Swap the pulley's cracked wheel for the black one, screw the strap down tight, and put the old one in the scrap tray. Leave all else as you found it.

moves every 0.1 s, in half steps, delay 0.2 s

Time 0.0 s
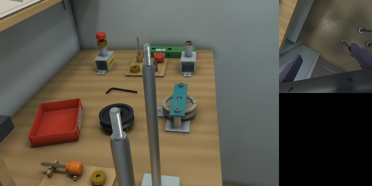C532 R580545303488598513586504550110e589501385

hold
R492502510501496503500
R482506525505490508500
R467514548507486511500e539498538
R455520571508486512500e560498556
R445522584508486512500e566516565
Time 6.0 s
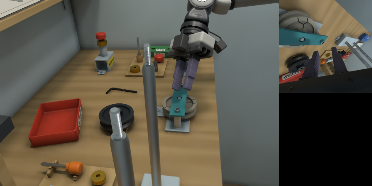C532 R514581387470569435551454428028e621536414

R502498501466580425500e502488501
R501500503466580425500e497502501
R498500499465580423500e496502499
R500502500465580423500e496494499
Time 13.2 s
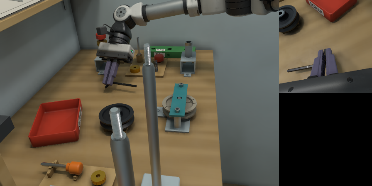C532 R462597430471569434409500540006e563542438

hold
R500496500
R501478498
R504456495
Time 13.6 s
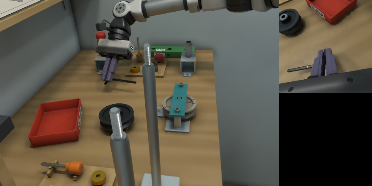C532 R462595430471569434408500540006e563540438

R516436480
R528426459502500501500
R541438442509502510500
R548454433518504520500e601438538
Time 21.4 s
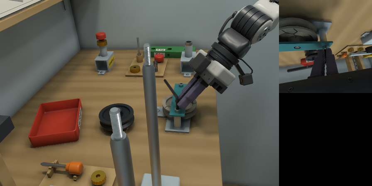C532 R512589381433572482526500403006e629532437

hold
hold
R500502500500502500500
R499504502500504500515
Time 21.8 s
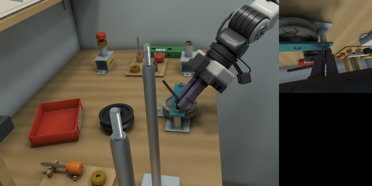C532 R512589381434572480528499404006e628531437

hold
R499502502
hold
R503500499
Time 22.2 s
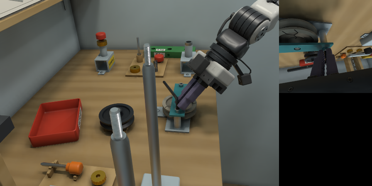C532 R512590382433572481526499403012e628532437

R508492501
R518482504501500496500
R525474507505500487500
R527474508507500475479
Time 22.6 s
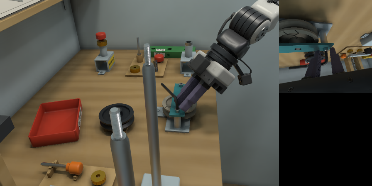C532 R512589382433572482526499403021e629532437

R526486510510500467500e470416489
R526500512511500466500e462428486
R519510513509500465500
R510512519509500465500
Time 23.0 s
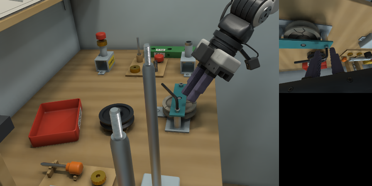C532 R518585384445582485526500403014e627519436

R502512518509498463500
R496508518511498466500
R489506517511500466500
R487504517511500466500
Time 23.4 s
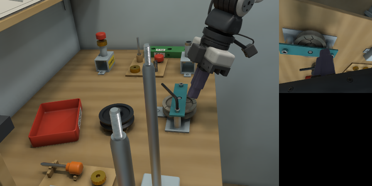C532 R520587387467594491526500403000e618510433

R486502514511500466500e421482471
R482502513510502467500
R465500515506506479500
R446500514503512492500
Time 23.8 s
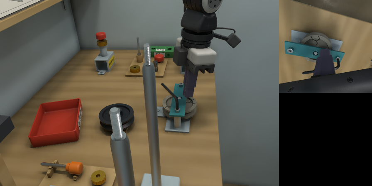C532 R518588390491600497526500404000e603507429

R435500502500514500500
R437500479500514500500e443504470
R445500446502514501500
R462500418502514501500
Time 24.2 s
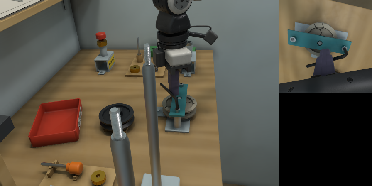C532 R509588392500600500520500402000e591509424

R502498407499514502500
R545498419499516502500e501474492
R581498453500516500500e537472516
R596500495500514500500e563498538
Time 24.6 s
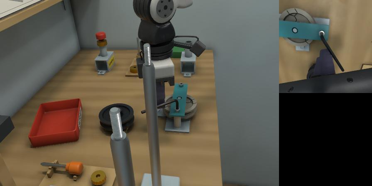C532 R501588377500600500510500400000e580509417

R581500545498514499500e581516551
R554500580498514499500e578508542
R504500593500514500500
R462500586500514500500
